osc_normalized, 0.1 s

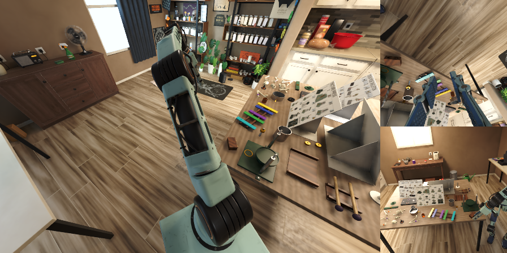R 645 -258 1140, 0 -50 -87, 100 -2 0, 34. Base. Camera -7 101 1494, 64 -29 -71, -42 -91 0

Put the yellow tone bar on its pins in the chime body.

[0.000, 0.000, 0.000, 0.000, 0.000, 0.000, 0.51, 0.047, 0.025, -0.022]
